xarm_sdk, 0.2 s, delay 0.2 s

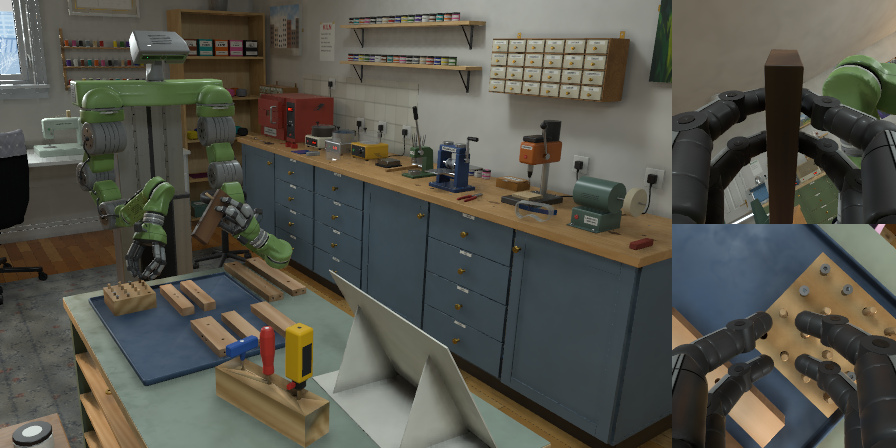R 483 -216 101, 35 -36 -87, -71 -70 0, 15, tips 19 -15 147, 18 16 147, -18 16 146, -18 -16 147. L 505 18 280, -18 -71 68, -86 -22 -46, 12, tips 19 13 145, 18 -15 145, -18 -15 145, -18 14 145. Base. Camera 2185 -688 747, -80 54 -28, 56 83 2
right.set_servo_cartesian([483.5, -216.1, 101.2, -180.0, -30.1, -45.4])
right.set_gripper_position(104)
right.move_thumb(18.6, -15.4, 147.0)
right.move_index(18.4, 15.9, 146.6)
right.move_middle(-18.4, 15.9, 146.5)
right.move_ring(-18.4, -16.3, 146.5)
left.set_servo_cartesian([505.2, 17.6, 279.9, -34.3, -35.0, 125.5])
left.set_gripper_position(82)
left.move_thumb(18.6, 13.2, 144.8)
left.move_index(18.4, -15.0, 144.6)
left.move_middle(-18.4, -14.7, 145.1)
left.move_ring(-18.4, 13.5, 144.9)
base.move(0.0, 0.0, 0.0)

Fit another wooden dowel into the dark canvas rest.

right.set_servo_cartesian([486.4, -219.1, 78.0, -180.0, -30.0, -45.4])
right.set_gripper_position(102)
right.move_thumb(18.6, -15.6, 147.0)
right.move_index(18.4, 16.0, 146.5)
right.move_middle(-18.4, 15.4, 146.5)
right.move_ring(-18.4, -15.8, 146.5)
left.set_servo_cartesian([504.9, 17.6, 280.5, -34.3, -34.9, 125.5])
left.set_gripper_position(0)
left.move_thumb(18.6, -27.9, 115.6)
left.move_index(18.4, 39.8, 88.7)
left.move_middle(-18.4, 41.1, 88.3)
left.move_ring(-18.4, -40.6, 93.8)
base.move(0.1, 0.0, 0.0)
